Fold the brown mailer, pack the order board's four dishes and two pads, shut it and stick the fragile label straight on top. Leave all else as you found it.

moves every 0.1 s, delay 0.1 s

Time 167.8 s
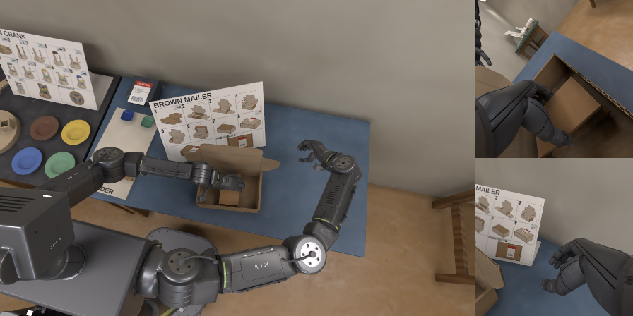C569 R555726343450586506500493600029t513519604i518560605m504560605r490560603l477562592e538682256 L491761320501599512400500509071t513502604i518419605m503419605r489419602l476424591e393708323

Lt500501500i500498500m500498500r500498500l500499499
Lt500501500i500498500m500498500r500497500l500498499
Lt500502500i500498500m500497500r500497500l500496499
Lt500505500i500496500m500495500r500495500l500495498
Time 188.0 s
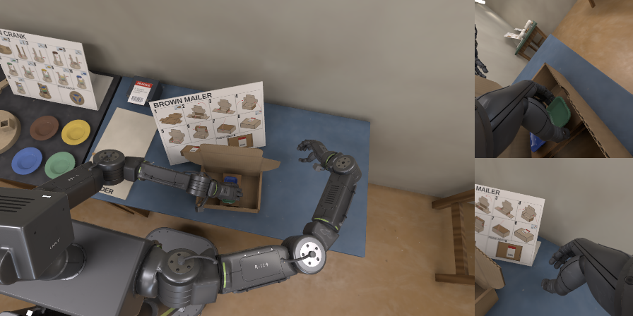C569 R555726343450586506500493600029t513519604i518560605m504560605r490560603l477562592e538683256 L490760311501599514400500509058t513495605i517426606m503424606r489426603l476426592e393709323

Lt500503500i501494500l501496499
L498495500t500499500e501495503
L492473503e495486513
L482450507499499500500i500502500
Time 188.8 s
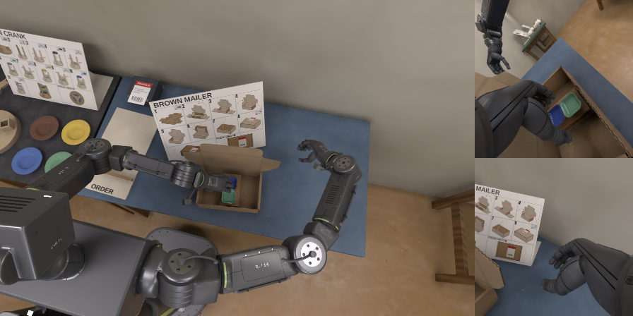C569 R555726343450586506500493600029t513519604i518560605m504560605r490560603l477562592e538682256 L478743315502600506400502499064t513498605i518420606m503424605r489423603l477425591e383704330

L413479517481476498500t500489500i500511500m500512500r500511500l499510500e411503504
L412482517480476497500t500490500i500510500m500511500r500511500e407498496
L413484521480476496500t500491500i500511500m500506500r500505500l499499499e403491488
L414485526479476494500t500498500i500505500m500503500r500505499l500502499
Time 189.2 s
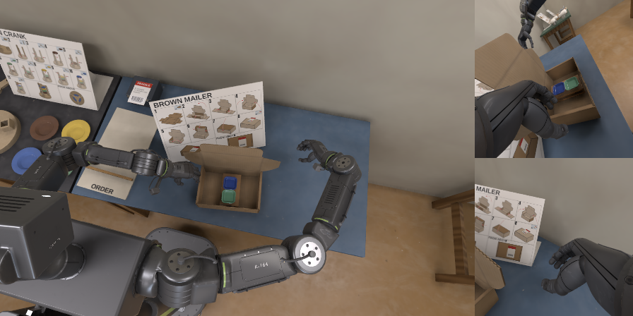C569 R555726343450586506500493600029t513519604i518560605m504560605r490560603l477562592e538683256 L450736320507599487404503472037t513486605i518433606m503438606r489436603l477437592e355706332

L416487535479477490500t500497500i500506500
L419488542478479485500t500497499i500503499m500502499
L421489548479479482500t500498500i500502500m500501500
L423490552479479480500
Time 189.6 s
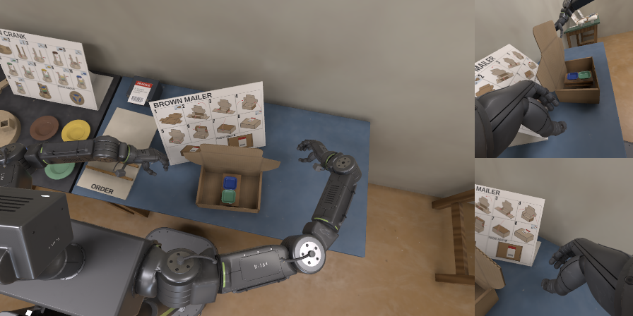C569 R555726343450586506500493600029t513519604i518560605m504560605r490560603l477562592e538683256 L425732330525591467414505449028t513481604i518440605m503441605r489439602l477438591e323700323

L424490554479478480500
L424490556480478479500
L424490557480477479500
L427491554482479480500
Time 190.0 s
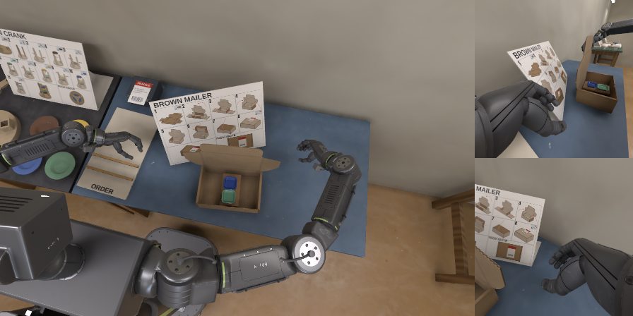C569 R555726343450586506500493600029t513519604i518560605m504560605r490560603l477562592e538683256 L401729346552573456430508429029t513481605i518440606m503441606r489439602l477438591e302688309

L446493539487484485500
L469495522
hold
hold
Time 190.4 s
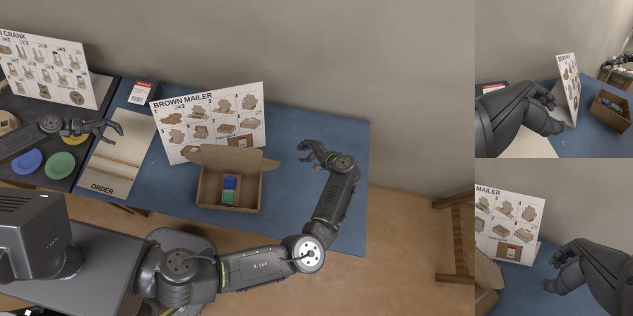C569 R555726343450586506500493600029t513519604i518560605m504560605r490560603l477562592e538683256 L386726358570558457443507418029t513481605i518440606m503441606r489439602l477438591e297685302

hold
hold
B499498501
L499500499 B496491502
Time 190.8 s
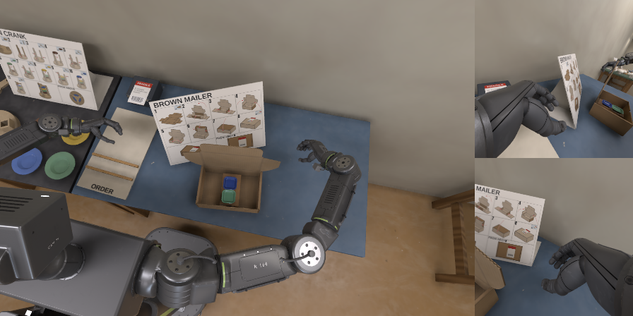C569 R555726343450586506500493600029t513519604i518560605m504560605r490560603l477562592e538683256 L386726359570557458444507417029t513481605i518440606m503441606r489439602l477438591e297685302

B491481505
B486472508
B481463511
B478455512
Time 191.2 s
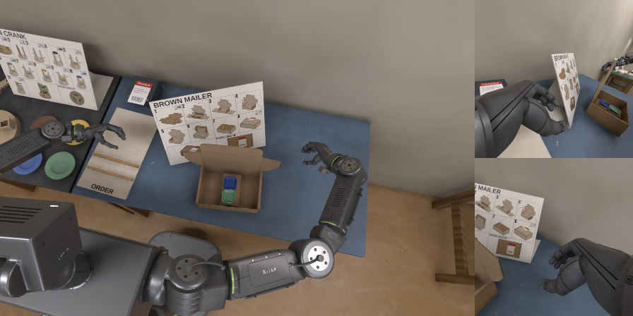C569 R560726340450586505498493600029t513519604i518560605m504560605r490560603l477562592e544682253 L391726352571557459446507416029t513481605i518440606m503441606r489439602l477438591e302685295

B475449514
B473445516
B471442517
B471440517
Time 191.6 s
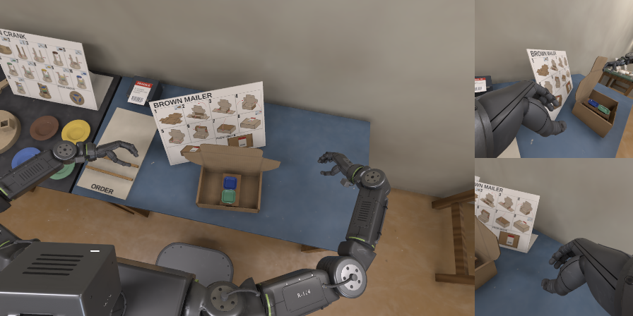C569 R575726330450586503493493600029t513519604i518560605m504560605r490560603l477562592e562682243 L405726334573557462449507414029t513481605i518440606m503441606r489439602l477438591e318685275

B471440517
B471442516
B473446515
B476451514
